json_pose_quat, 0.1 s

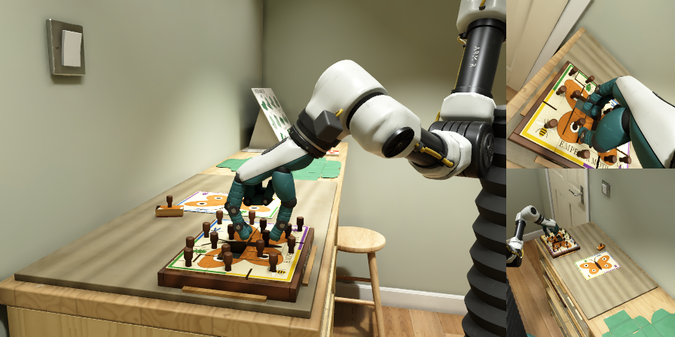R 516 -313 75, -3 -7 -100, 51 -86 4, 26, tips 15 26 124, 24 67 125, 6 68 125, -10 40 65, -21 40 59. Base. Camera 953 83 277, -71 -67 -19, -69 73 1
{"arm": {"position": [0.516, -0.313, 0.075], "rotation": [0.029, 0.963, 0.266, -0.025], "gripper": 0.026, "thumb": [0.015, 0.026, 0.124], "index": [0.024, 0.067, 0.125], "middle": [0.006, 0.068, 0.125], "ring": [-0.010, 0.040, 0.065], "little": [-0.021, 0.040, 0.059]}, "base": [0.000, 0.000, 0.000]}

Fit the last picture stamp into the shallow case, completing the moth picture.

{"arm": {"position": [0.512, -0.330, 0.087], "rotation": [0.025, 0.956, 0.292, -0.026], "gripper": 0.027, "ring": [-0.010, 0.040, 0.066], "little": [-0.021, 0.039, 0.060]}}
